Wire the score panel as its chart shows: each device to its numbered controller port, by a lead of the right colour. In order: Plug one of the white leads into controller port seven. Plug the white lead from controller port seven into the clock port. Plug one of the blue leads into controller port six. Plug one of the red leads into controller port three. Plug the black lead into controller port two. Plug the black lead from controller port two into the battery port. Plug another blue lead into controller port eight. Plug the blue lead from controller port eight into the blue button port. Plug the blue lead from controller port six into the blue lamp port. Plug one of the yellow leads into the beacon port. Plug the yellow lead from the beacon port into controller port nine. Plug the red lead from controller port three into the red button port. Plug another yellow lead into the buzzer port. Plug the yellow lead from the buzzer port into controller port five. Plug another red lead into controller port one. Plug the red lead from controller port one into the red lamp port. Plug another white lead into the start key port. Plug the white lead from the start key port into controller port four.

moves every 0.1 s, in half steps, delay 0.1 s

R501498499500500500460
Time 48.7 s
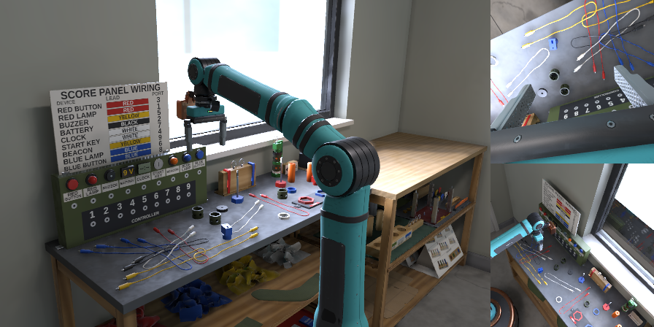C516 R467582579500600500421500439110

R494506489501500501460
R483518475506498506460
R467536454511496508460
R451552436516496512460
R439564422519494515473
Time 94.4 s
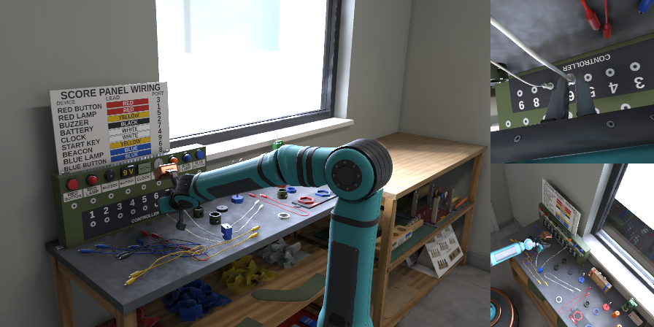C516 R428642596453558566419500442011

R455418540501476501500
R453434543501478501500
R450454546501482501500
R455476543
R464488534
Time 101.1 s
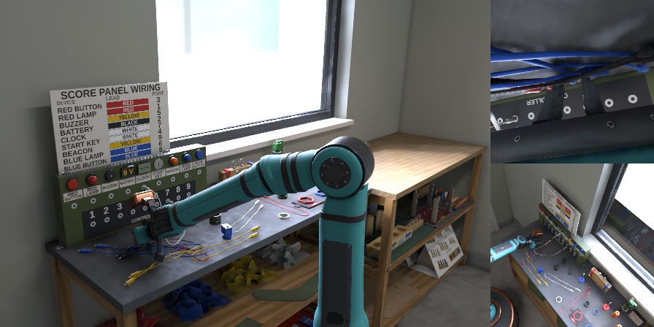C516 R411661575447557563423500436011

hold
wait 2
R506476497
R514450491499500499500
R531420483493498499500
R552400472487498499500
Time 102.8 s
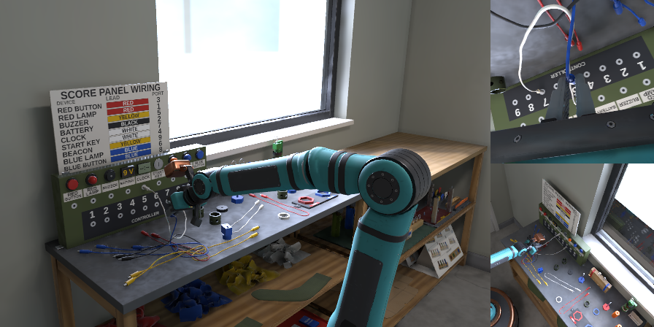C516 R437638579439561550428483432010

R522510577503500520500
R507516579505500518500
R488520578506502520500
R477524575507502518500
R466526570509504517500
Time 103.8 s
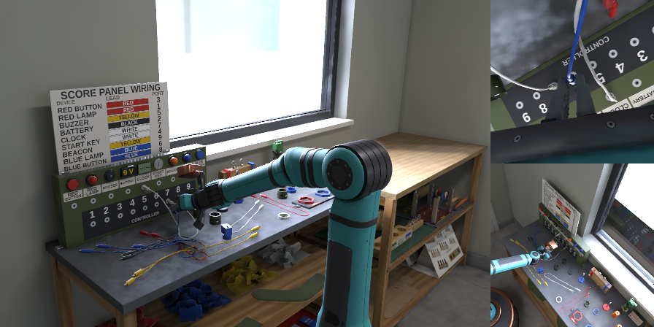C516 R433645606427543553433471432010

R443514565506502508500
R457506547
R476502527
R487498513
R496498504501500501500
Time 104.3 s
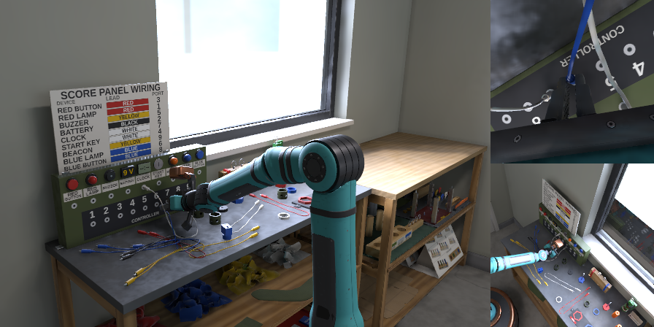C516 R423649617426538555433469432010

hold
hold
hold
hold
hold
R494496506
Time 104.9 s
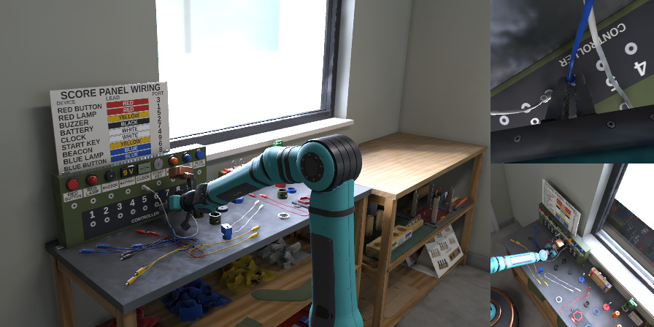C516 R422649618426537556434469432010

R489496511
R483496514
R485496516
R490486513
R499476510
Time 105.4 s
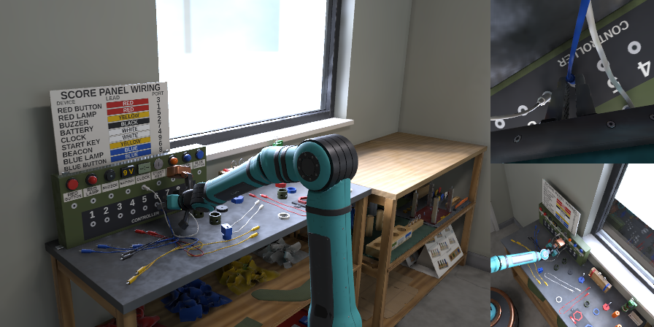C516 R420649620426538555434469432010

R502476507
R502478507
R497490509
R490498510
R487500513
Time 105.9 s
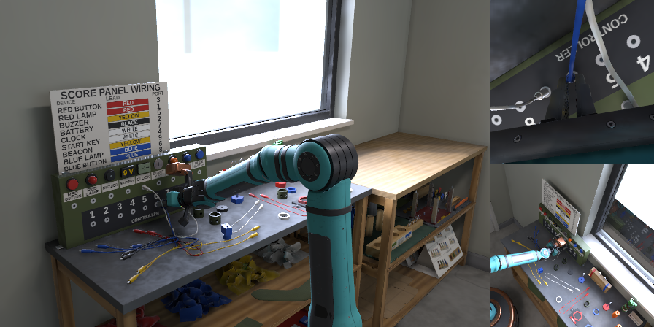C516 R420647621426538555434469432011

R486500514
R486500514
R489500511
R497500503
R501500499
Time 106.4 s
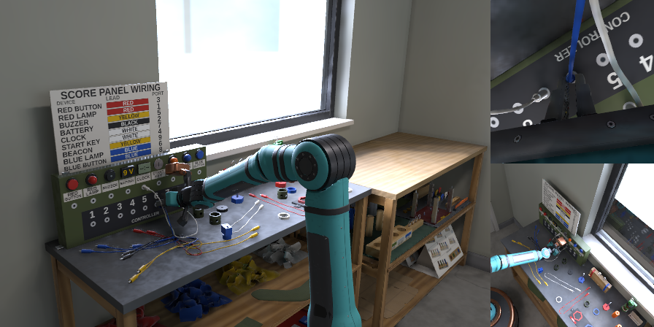C516 R419647622425538555434469432011

hold
R504500499
hold
hold
R501498499500500500514
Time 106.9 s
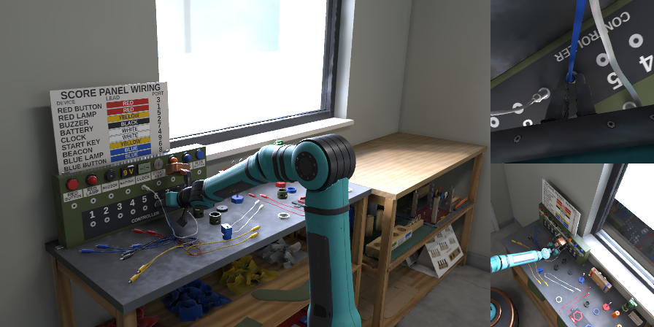C516 R419647622425537555434469431011

hold
R501498499
hold
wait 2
R517488483
R533476466
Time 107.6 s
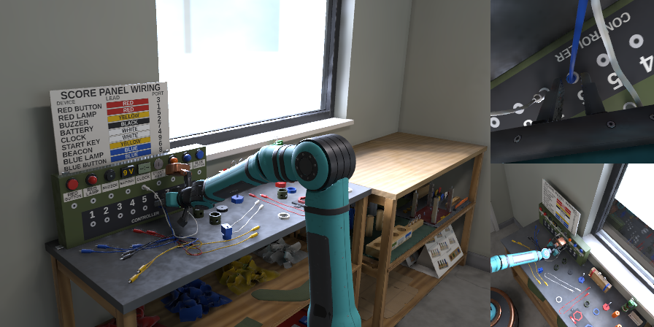C516 R419647621425537555434469431025

R558458440500496497500
R577444418500494494500
R586436405503488491500
R589432397503484489500
R576432390505478483500
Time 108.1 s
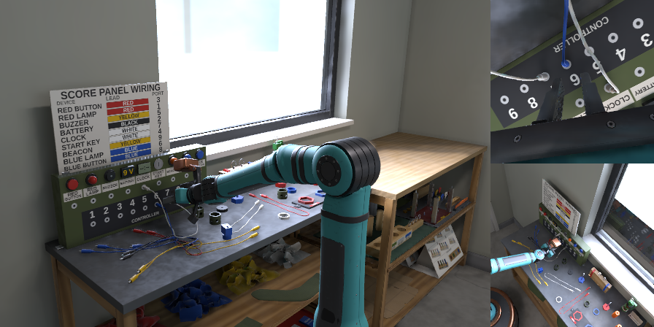C516 R432638608424539552436472428025

R559438387507472479500
R527452395509466473500
R494470408512462470500
R462488427514460469500
R438504449514458469500
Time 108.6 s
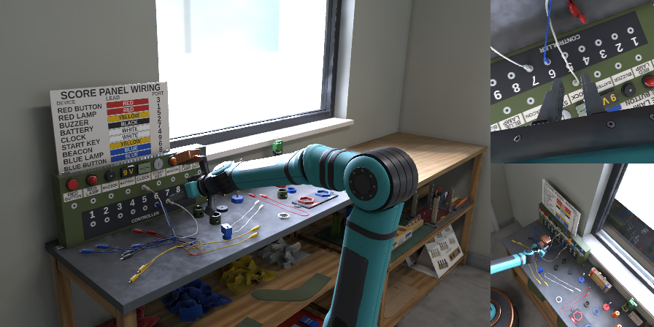C516 R437629590422547541447484417025

R415518481514462472500
R398530513514466477500
R389546531510476484500
R393560538
R417578528
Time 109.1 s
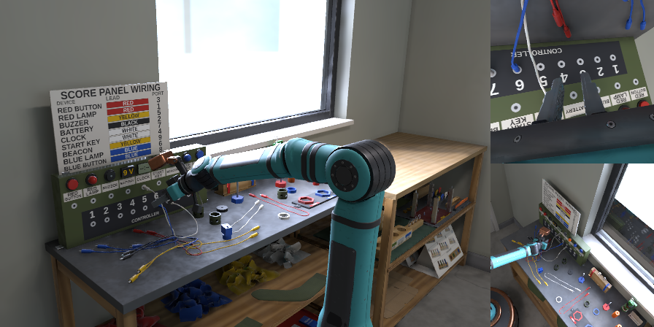C516 R419636590423557528466499406025

R449588518501496499500
R476582507
R493562502
R497536500
R501518499
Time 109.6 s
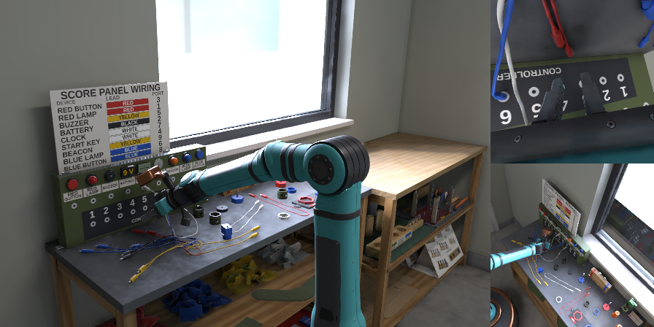C516 R412649592423558527467500405025

hold
hold
hold
hold
R482508505500504500494
R465518510500506500500
